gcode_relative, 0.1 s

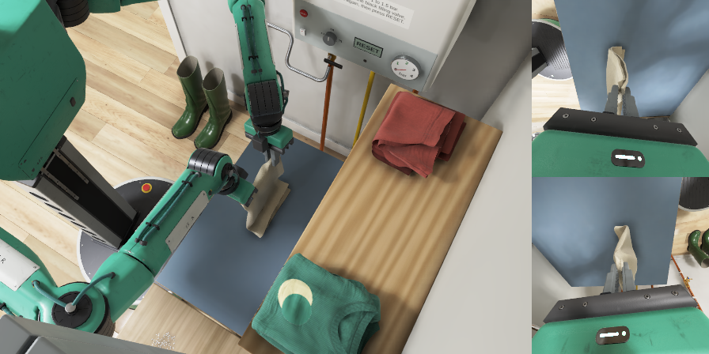R 559 57 1107, 21 14 -97, -96 20 -18, 8. L 581 179 1106, 12 -20 -97, 96 -21 16, 10. Base. Camera 816 -273 2142, -20 35 -91, 92 38 -6

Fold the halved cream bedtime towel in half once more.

T1 G91 G1 X2.0 Y-0.2 Z2.0 A0.1 B0.2 C0.0 S5.0
T2 G91 G1 X1.8 Y-0.4 Z2.5 A0.1 B0.2 C0.0 S5.9
